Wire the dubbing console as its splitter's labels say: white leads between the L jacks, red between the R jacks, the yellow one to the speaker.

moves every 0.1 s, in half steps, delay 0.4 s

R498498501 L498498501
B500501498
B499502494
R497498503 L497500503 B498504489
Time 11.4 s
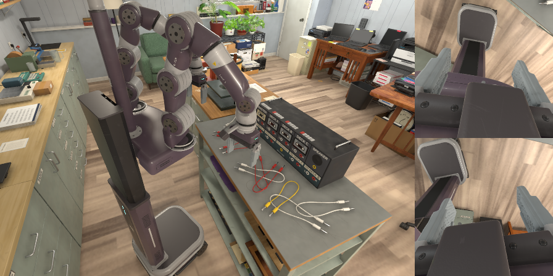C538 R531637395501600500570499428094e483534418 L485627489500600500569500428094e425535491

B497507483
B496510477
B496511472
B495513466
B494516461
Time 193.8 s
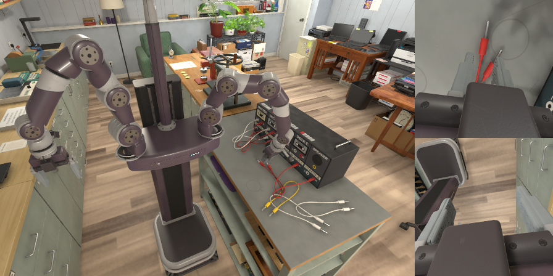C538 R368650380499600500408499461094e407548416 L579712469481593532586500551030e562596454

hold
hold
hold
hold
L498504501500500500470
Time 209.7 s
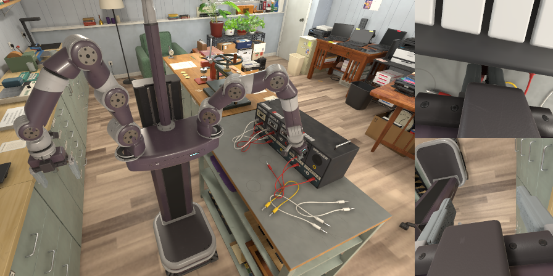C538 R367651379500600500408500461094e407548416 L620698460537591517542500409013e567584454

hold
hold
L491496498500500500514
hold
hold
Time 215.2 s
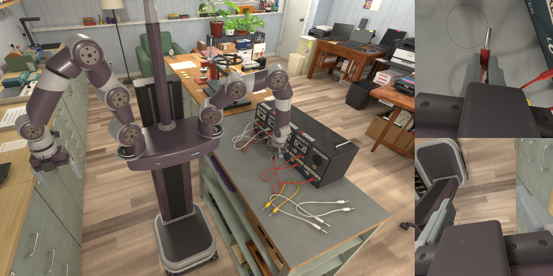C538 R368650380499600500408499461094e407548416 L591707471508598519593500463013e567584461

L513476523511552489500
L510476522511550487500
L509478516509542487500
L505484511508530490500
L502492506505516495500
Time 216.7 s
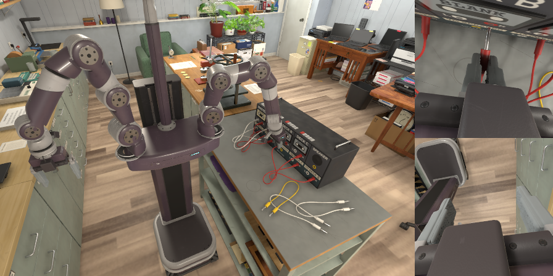C538 R368650380500600500408499461094e407548416 L600697482532594515542500409013e552580469

hold
hold
L509498504
L519498509
L527498513
L533496516501500498500
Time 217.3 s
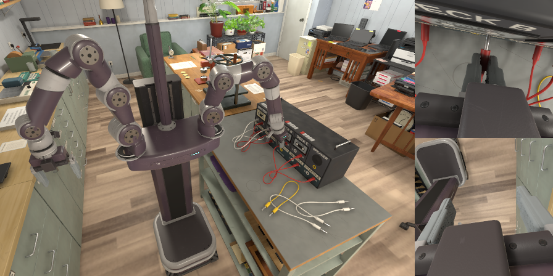C538 R368650380499600500408499461094e407548416 L601697483532593515542500409013e553581470

L536496517
L538498518
L533498516
hold
hold
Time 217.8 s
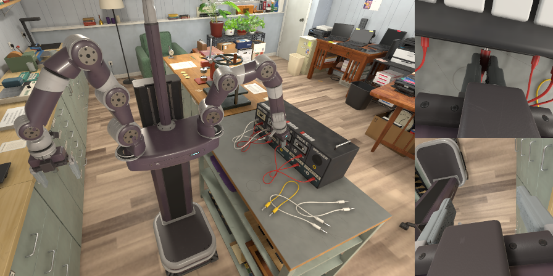C538 R367651379500600500408500461094e407548416 L605697484531594514541500409013e559581472

L522498511
L509498504e488500495
L498498499
L495498497
L493498498
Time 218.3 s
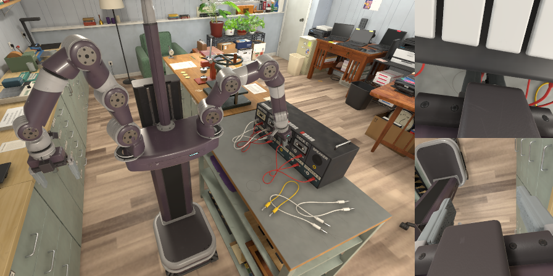C538 R367651379500600500408500461094e407548416 L607697485531594514541500409013e560581473

hold
hold
L495498497500500500514
hold
hold
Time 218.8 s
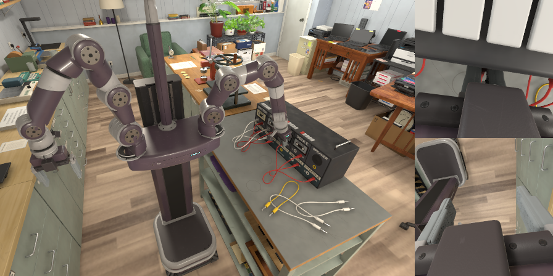C538 R368650380499600499408499460094e407548416 L607697485533593515541500409013e558581472

hold
L498496499
L492476492
L488458478
L496464441
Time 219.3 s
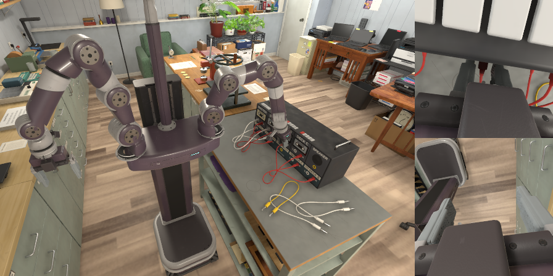C538 R368650380499600500408499461094e407548416 L606697485533593515541500409027e558581471

L510478402500500500503
L517490381500504500500
L520498378499510502500
L521500380499518502500
L521500380499528502500
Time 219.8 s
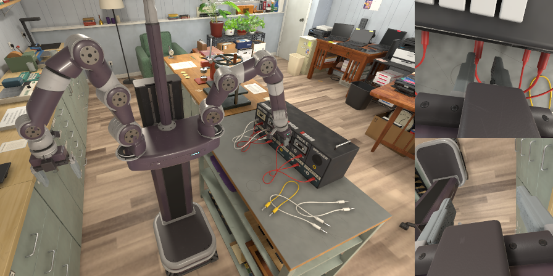C538 R368650380499600499408499461094e407548416 L605690476533593515541500409027e557573463

L521498380499538502500
L520498378499544502500
L520498376497548503500
L520498378497550503500
L521498380499554502500
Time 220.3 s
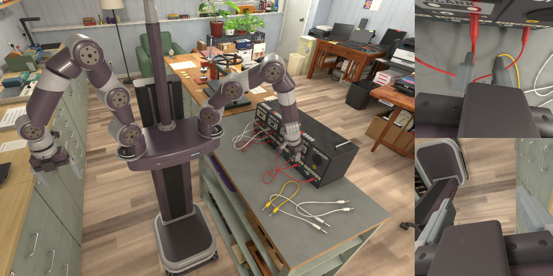C538 R368650380499600500408499460094e407548416 L611690444533594510526501404030e560574445

L520500385499554502500
L519506387497554503500
L516518394497554503500
L515546411499552502500
L512572432498548501500
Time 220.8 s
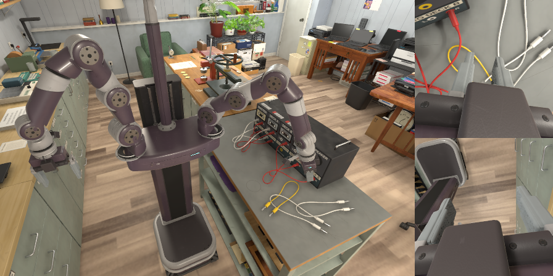C538 R368650379499600500408499461094e407548416 L616690411532594495481501402030e561580432

L509574456498536501500
L504560478498524501500
L502534491498512499500
L500510500
hold
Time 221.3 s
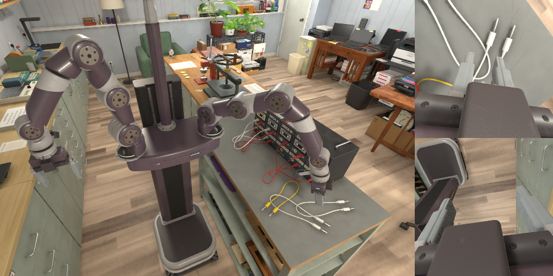C538 R368650379499600500408499461094e407548416 L620702388524595482440500420030e567597423

hold
hold
hold
L512518492498500499500
L524538483496500495500
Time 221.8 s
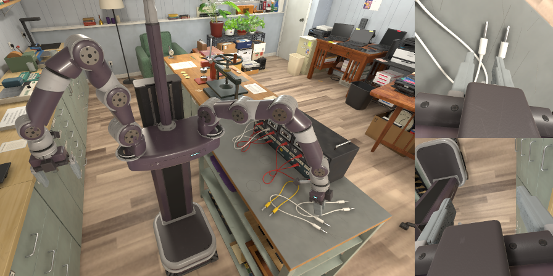C538 R368650380499600500408499461094e407548416 L621708386523595479434500425030e568601422

L526554480496498493500
L522560482495498495500
L512546490
L502526499
L493510506499500498500
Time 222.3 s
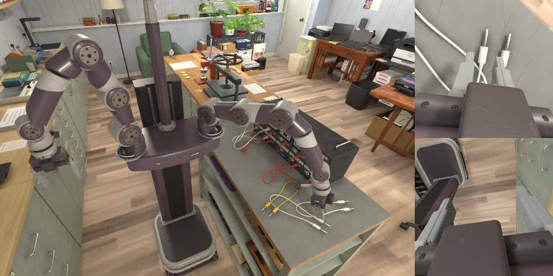C538 R368650379499600500408499461094e407548416 L625715383526594478434500425030e570610421

L487502512
L483500515
L483500515
L488500510
hold
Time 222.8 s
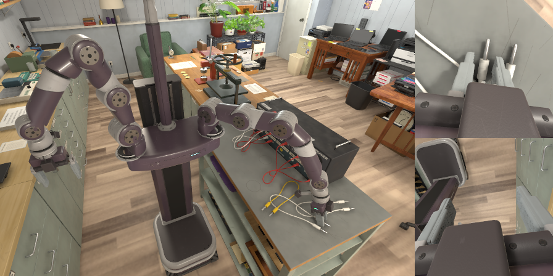C538 R368650379499600500408499461094e407548416 L625722382527593476434500425030e571616420

hold
hold
hold
hold
L497500503500500500470
